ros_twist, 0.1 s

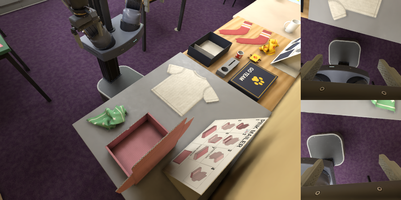R 295 -366 357, 0 0 -100, 0 -100 0, 110. L 438 -57 445, 0 0 -100, 0 -100 0, 110. Base. Camera 914 -719 832, -33 44 -83, 79 61 2

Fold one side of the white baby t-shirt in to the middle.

right_twist: {linear: {x: 0.017, y: -0.015, z: -0.009}, angular: {x: 0.00, y: 0.00, z: 0.00}}
right_gripper: {position: 0.110}
left_twist: {linear: {x: 0.018, y: -0.016, z: -0.007}, angular: {x: 0.00, y: 0.00, z: 0.00}}
left_gripper: {position: 0.110}
cmd_vel: {linear: {x: 0.184, y: -0.145}, angular: {z: -0.20}}
